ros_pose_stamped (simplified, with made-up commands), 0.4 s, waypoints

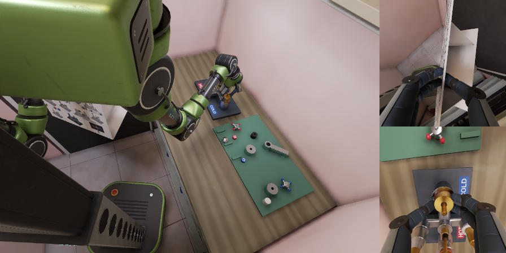R 528 -551 965, 0 1 -100, -41 91 1, 26, tips 0 -21 144, 12 23 146, -12 21 146. L 406 223 1072, -4 29 -96, 94 -32 -13, 0, tips 0 7 144, 12 -6 146, -12 -7 146. Base. Camera -175 -321 1671, 56 -4 -82, 5 -100 8
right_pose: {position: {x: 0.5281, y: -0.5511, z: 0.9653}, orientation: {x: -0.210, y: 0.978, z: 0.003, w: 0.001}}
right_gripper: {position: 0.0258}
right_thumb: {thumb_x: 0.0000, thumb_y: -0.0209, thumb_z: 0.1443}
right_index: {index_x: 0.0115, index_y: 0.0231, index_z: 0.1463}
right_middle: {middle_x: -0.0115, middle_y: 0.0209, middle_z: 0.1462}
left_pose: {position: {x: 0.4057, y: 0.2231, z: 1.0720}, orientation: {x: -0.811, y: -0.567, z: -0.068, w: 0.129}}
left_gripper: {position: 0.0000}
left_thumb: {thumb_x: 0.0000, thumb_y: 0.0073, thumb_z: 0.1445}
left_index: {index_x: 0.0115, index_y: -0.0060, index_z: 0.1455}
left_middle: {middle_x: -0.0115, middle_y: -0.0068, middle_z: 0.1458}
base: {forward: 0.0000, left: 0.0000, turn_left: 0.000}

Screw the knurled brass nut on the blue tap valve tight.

right_pose: {position: {x: 0.5260, y: -0.5518, z: 0.9651}, orientation: {x: -0.035, y: 0.999, z: 0.004, w: 0.001}}
right_gripper: {position: 0.0104}
right_thumb: {thumb_x: 0.0000, thumb_y: 0.0040, thumb_z: 0.1324}
right_index: {index_x: 0.0115, index_y: 0.0009, index_z: 0.1382}
right_middle: {middle_x: -0.0115, middle_y: -0.0012, middle_z: 0.1372}
left_pose: {position: {x: 0.4057, y: 0.2230, z: 1.0731}, orientation: {x: -0.811, y: -0.567, z: -0.068, w: 0.128}}
left_thumb: {thumb_x: 0.0000, thumb_y: -0.0173, thumb_z: 0.1299}
left_index: {index_x: 0.0115, index_y: 0.0179, index_z: 0.1306}
left_middle: {middle_x: -0.0115, middle_y: 0.0166, middle_z: 0.1324}
